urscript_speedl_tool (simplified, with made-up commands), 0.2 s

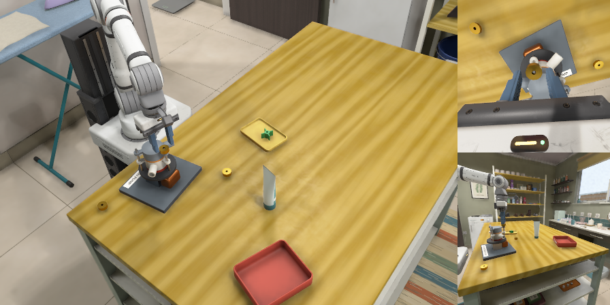R -252 841 907, 0 100 0, -79 0 -61, 39. Camera 1025, -5 70 71, 100 7 0

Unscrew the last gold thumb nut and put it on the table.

speedl(in_tool([-0.002, 0.003, 0.052, 0.00, 0.00, 0.00]), a=5)
rq_move(164)
